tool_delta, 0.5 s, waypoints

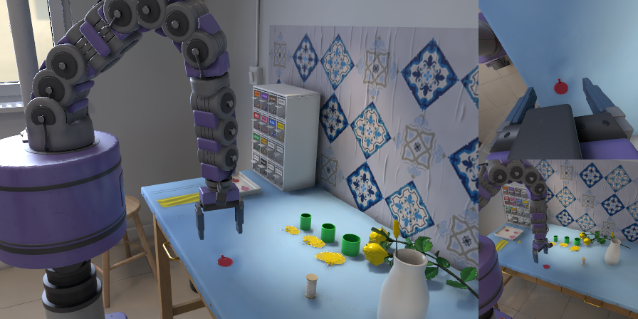R -50 528 974, 1 100 0, 96 -1 29, 94. Base. Camera 601, 0 32 95, 100 0 0

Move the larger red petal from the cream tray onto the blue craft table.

R502501450500500499500 B500501500
